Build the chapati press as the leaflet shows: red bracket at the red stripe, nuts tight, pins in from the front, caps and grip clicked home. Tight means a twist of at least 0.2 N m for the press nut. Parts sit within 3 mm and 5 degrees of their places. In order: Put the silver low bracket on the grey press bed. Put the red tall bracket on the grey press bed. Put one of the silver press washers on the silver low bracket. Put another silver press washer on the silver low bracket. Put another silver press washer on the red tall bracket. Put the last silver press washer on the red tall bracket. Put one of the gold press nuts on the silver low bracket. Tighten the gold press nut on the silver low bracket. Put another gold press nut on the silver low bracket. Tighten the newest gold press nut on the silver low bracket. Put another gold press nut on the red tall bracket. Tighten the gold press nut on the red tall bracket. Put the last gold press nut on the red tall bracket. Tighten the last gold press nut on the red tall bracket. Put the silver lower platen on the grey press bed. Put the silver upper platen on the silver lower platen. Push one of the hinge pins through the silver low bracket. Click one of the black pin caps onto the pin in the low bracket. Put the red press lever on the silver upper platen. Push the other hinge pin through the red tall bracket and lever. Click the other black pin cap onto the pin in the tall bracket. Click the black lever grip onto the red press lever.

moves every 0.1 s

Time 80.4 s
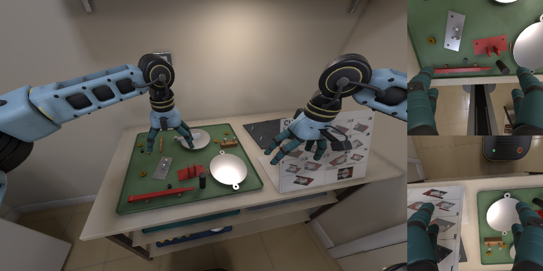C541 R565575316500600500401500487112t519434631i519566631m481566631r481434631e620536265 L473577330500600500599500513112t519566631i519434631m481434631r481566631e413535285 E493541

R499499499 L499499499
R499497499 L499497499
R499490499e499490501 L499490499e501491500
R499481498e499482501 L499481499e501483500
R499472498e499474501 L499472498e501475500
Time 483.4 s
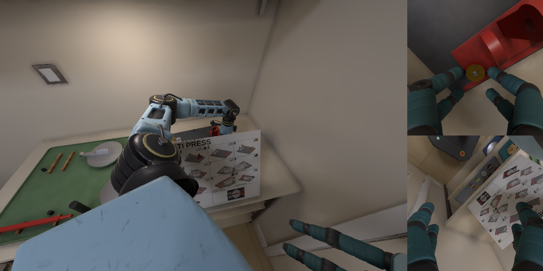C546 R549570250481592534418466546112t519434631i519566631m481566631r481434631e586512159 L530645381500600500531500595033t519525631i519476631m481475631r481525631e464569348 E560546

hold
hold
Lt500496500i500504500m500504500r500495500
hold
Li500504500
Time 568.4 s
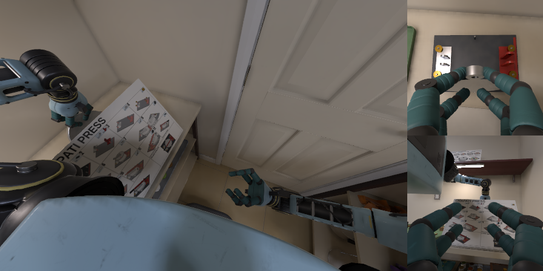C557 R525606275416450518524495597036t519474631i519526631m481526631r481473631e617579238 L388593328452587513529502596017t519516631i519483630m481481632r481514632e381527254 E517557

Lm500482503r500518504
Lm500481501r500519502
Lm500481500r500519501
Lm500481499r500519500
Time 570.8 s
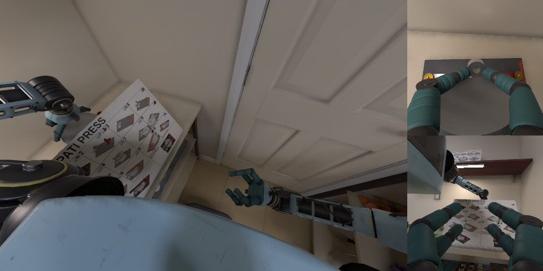C557 R525606275416450518524495597036t519474631i519526631m481526631r481473631e617579238 L366605334443579520532499595014t518517632i519486629m481423625r481579624e380527256 E517557

L490507500500501491500
L485513501499502485500
L482516503498502482500
L481518504496501482500
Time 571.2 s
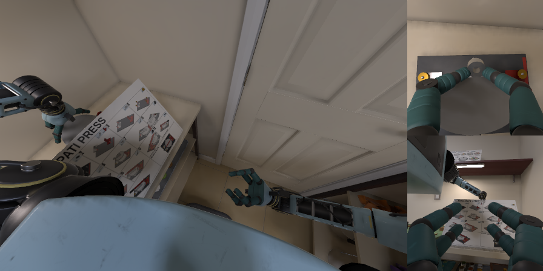C557 R525606275416450518524494597036t519474631i519526631m481526631r481473631e617579238 L362611335457588519533496594014t518517632i519486629m481423625r481579625e380528255 E517557

L482519504496500482500
L483520504495500482500
L485520504496500482500
L486521503496500483500
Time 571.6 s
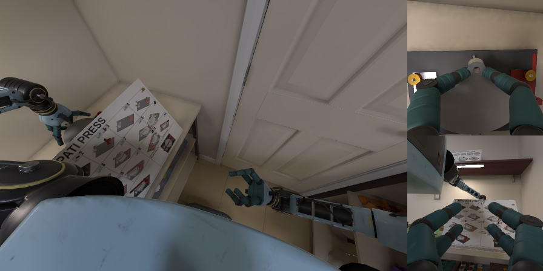C557 R525606275416450518524495597036t519474631i519526631m481526631r481473631e617579238 L357619336477597513532495595014t518517632i519486629m481423625r481579625e379533259 E517557

L487522503496500483500
L489518502496500486500
L493510501
hold
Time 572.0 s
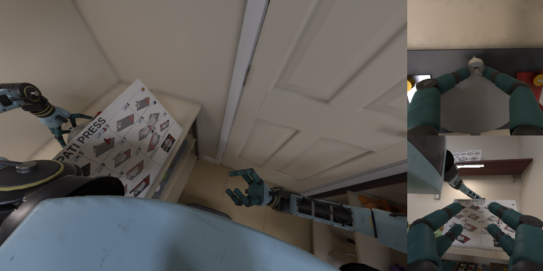C557 R525606275416450518524495597036t519474631i519526631m481526631r481473631e617579238 L354625337492599508531495595014t518517632i519486629m481423625r481579625e379539265 E517557

hold
hold
hold
L498502500500500497500
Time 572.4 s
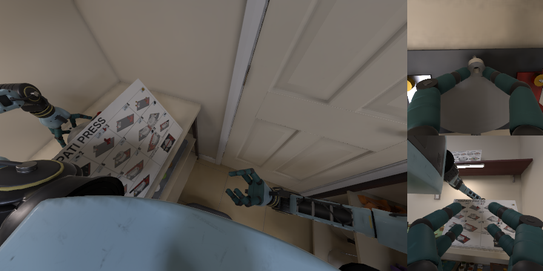C557 R525606275416449518524494597036t519474631i519526631m481526631r481473631e617579238 L354625337492599508531494595014t518517632i519486629m481423625r481579625e378539265 E517557

L496507501499500493500
L495511501499500491500
L495511500499500492500
L496510500499500494500
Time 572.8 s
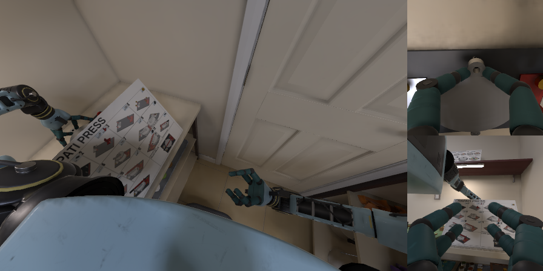C557 R525606275416450518524495597036t519474631i519526631m481526631r481473631e617579238 L354629337502600506530493595014t518517632i519486629m481423625r481579625e379542268 E517557

L497508500499500495500
L497505499
hold
hold
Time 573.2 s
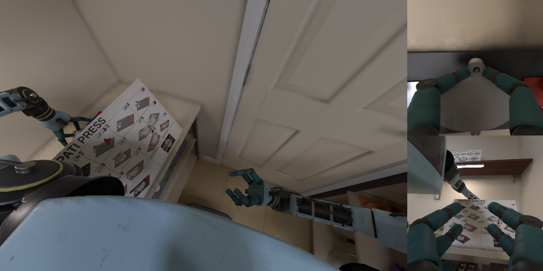C557 R525606275416450518524494597036t519474631i519526631m481526631r481473631e617579238 L353632337506600505530493595014t518517632i519486629m481423625r481579625e379545271 E517557

hold
L499497500
L499498500500500499500
L500500500
L500501499500500498500
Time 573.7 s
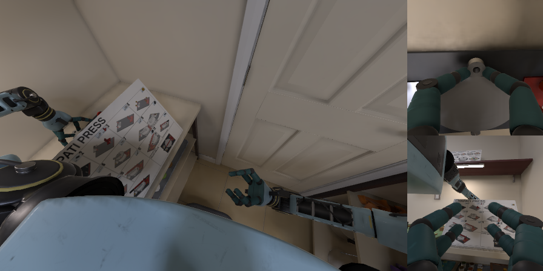C557 R525606275416450518524494597036t519474631i519526631m481526631r481473631e617579238 L353632337507600505530493595014t518516632i519486629m481423625r481579625e379545272 E517557

L500502499500500498500
L500503499500500497500
L500504500499500497500
L499504500499500496500
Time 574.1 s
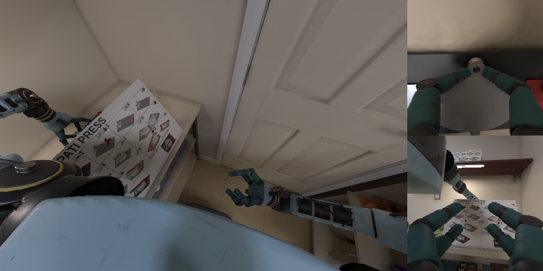C557 R525606275416450518524494597036t519474631i519526631m481526631r481473631e617579238 L353634337511599504529493595014t519516632i519486629m481423625r481579625e380547273 E517557

L499504500499501496500
L499504499499500497500
L500504499499500497500
L500503499
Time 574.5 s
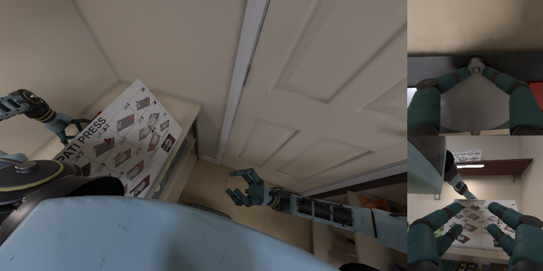C557 R525606275416450518524494597036t519474631i519526631m481526631r481473631e617579238 L353636337516599502529493595014t519516632i519486629m481423625r481579625e381550276 E517557

hold
L501497499500500501500
hold
hold
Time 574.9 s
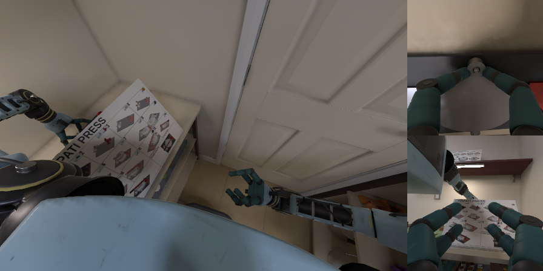C557 R525606275416450518524495597036t519474631i519526631m481526631r481473631e617579238 L353636337515599502529493595014t519516632i519486629m481423625r481579625e381550276 E517557

hold
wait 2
L500498499501501501500t500499498i500511494m500499500r500499501
Lt500518499i500492499
Lt500516498i500493498
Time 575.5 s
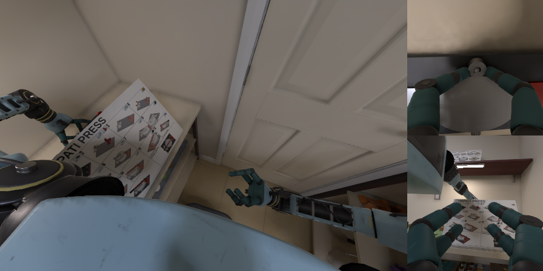C557 R525606275416450518524494597036t519474631i519526631m481526631r481473631e617579238 L353636337515599503529493595025t519525631i519484628m481422625r481578625e381550276 E517557

Lt500517498i500493498
L501500499500500500500t500510499i500489500
Lt500501501i500489502
Lt500495501i500492503
